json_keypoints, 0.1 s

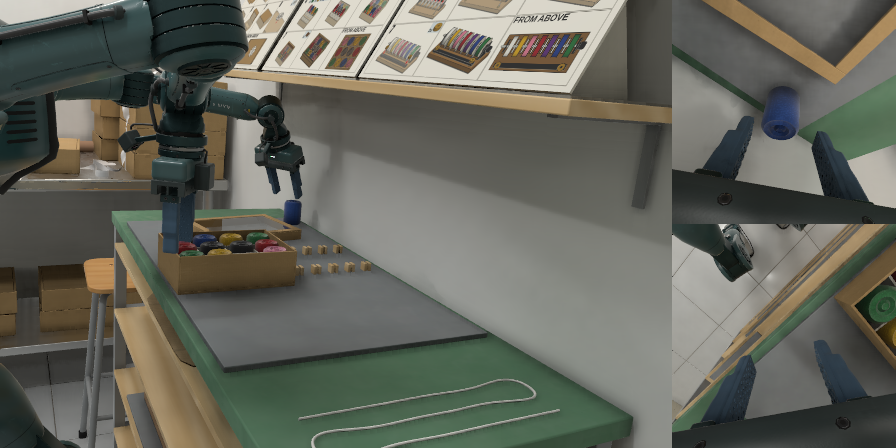R 332 -55 126, -1 1 -100, 36 93 0, 57. L 623 516 96, 31 27 -91, -64 77 1, 57. Base. Camera 274 -961 369, 30 93 -22, 95 -29 9
{"right": {"points": [333.0, -55.6, 245.6, 318.6, -90.7, 125.4, 346.2, -18.9, 125.8]}, "left": {"points": [585.6, 483.1, 204.9, 598.4, 545.1, 95.9, 647.5, 485.9, 95.1]}, "base": [0.0, 0.0, 0.000]}

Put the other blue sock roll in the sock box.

{"right": {"points": [333.3, -55.7, 245.6, 318.7, -90.8, 125.4, 346.3, -19.0, 125.7]}, "left": {"points": [586.1, 484.6, 204.3, 599.0, 547.3, 95.8, 648.3, 488.3, 94.8]}}
